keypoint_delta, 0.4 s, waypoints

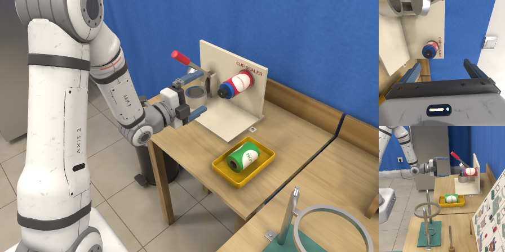R 2 497 699, 75 0 66, -5 -100 6, 110. Base. Camera 697, -4 67 74, 100 6 0

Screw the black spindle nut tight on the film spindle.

done
